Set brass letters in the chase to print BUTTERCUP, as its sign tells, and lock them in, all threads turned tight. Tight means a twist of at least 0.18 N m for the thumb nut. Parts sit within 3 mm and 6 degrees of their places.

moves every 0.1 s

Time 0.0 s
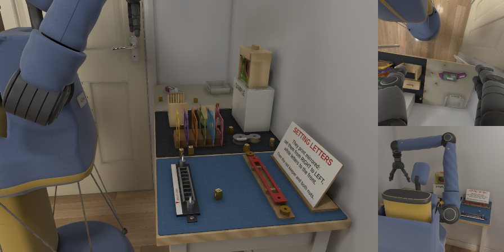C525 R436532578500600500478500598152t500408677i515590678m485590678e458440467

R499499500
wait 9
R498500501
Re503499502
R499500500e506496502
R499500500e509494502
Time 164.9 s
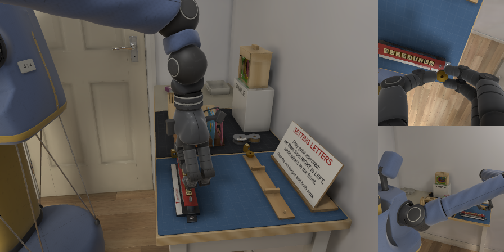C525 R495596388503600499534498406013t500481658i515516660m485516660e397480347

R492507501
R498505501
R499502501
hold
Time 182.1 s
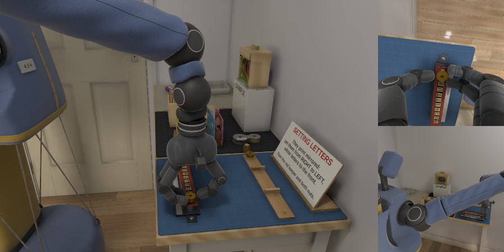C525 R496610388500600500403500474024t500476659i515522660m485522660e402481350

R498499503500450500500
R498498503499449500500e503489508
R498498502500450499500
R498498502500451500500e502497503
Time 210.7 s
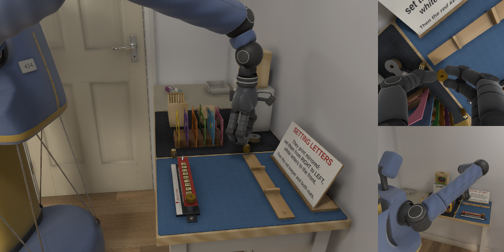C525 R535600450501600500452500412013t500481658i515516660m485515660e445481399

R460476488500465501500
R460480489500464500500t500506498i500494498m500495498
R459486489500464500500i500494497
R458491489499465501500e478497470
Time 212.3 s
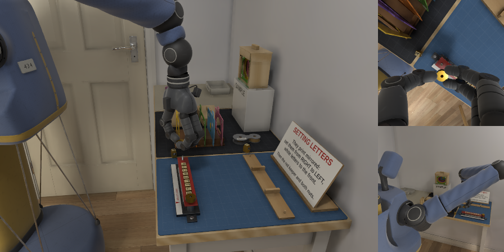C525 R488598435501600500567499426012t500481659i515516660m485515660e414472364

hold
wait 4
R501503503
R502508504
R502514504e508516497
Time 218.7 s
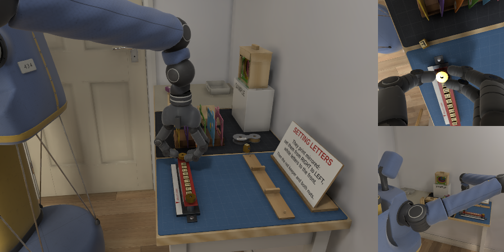C525 R489610436501600502598500482022t500477657i515523659m485520658e420495357

Rt500499501m500502502
R499498501500493500500t500499501
R499496501500482500500
R499496500500470500500e500493503
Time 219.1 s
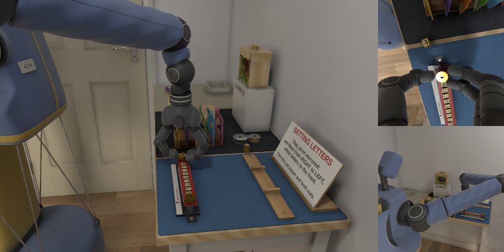C525 R489610436500600502600500494024t500476658i515523660m485522660e420495357

R499497500500459500500
R499498501499453499500
R499499500499451499500e501494504
R500498500500451500500
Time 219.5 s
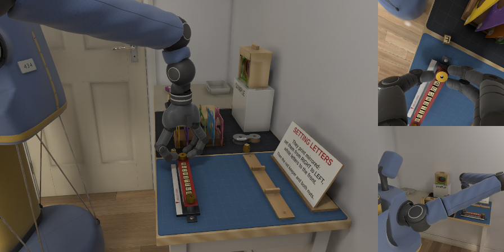C525 R489610436500600502583499556024t500476659i515523660m485522660e420491359

R500498500500451500500e502492506
R499499500500451500500
R499498501499451500500e503491507
R500498501499451500500
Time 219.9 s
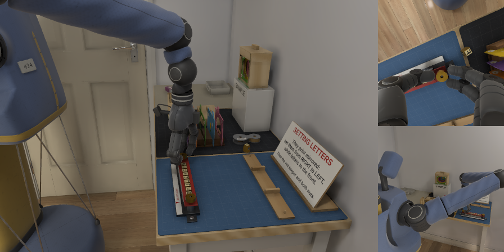C525 R489610436498600501525500597024t500476659i515523660m485522660e420487361

R500498501500451500500e502491507
R499499500500451500500
R500498501500451500500e502490507
R500498501499451500500
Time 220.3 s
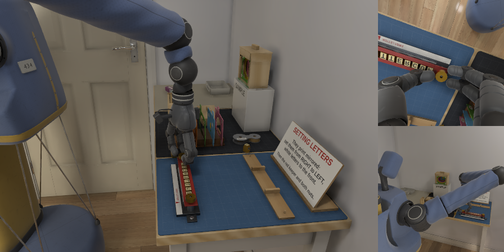C525 R490610436498600500454499589024t500476659i515523660m485522660e421482364

R500498501499451500500e501491506
R500499501500451500500
R500498501500452499500e500490507
R500499501500452499500
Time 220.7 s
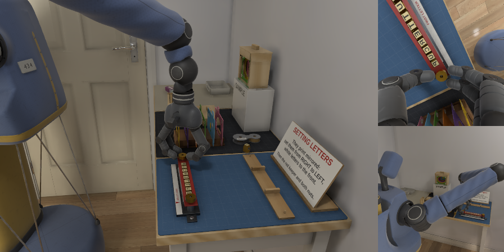C525 R490610435499600498407499536024t500476659i515523660m485522660e421477367

R500498502500451500500
R499499502500451500500e500492506
R500498502500451500500
R499498502500452500500e499491506
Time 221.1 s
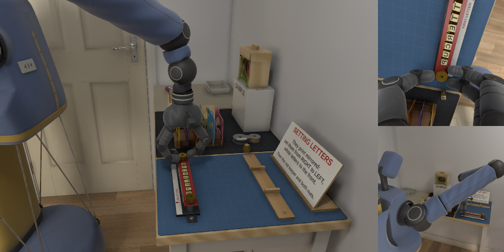C525 R490610436500600498406499465024t500476659i515523660m485522660e420473370

R499498502500451500500
R498499502500451500500e499491505
R499498502500451500500
R499498502500452500500e500491507
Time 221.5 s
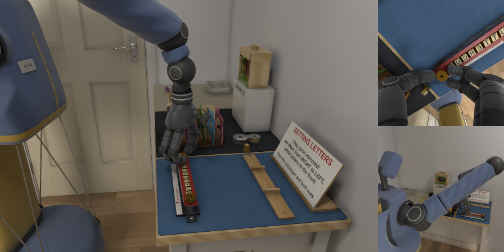C525 R490610436501600499453499412024t500476659i515523660m485522660e420468373

R498499502500451501500
R498499502500451500500t500501500e499490508
R498499501500452500500t500503499i500498499m500499500
R498499501500451500500t500503500i500496500m500497500
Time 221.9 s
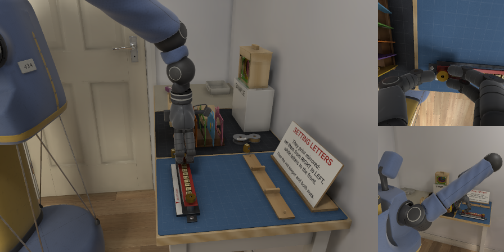C525 R490610437501600500523499403023t500477658i515523660m485522660e419463377

R498499501500456501500t500501500i500499500m500499500e501503498
R498499500500465501500e502520484
R498500500500483500500t500504500i500496500m500496500e502529477
R499500500500503500500t500504500m500500501e502524483
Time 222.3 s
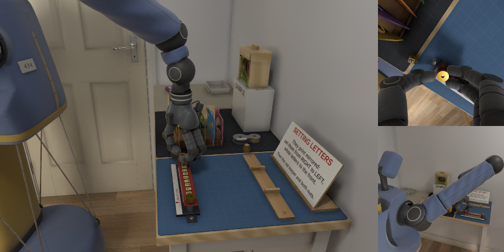C525 R489610437500600500566500425020t500478658i515521660m485520660e419468373

R500498502500522500500e503516491
R500498503500537500500t500500499i500500499m500500499
R500498502500545500500t500502498i500498498m500497498
R500499501500548500500t500504497i500497497m500495497e502513494
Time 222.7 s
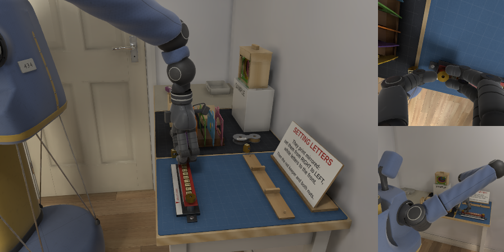C525 R490610437500600500525500403016t500481658i515518660m485520660e420474369

R500499500500549500500m500495498
R500498501500549500500t500504498i500496499m500495499
R500498500500549500500e502512494
R500498500500549500500
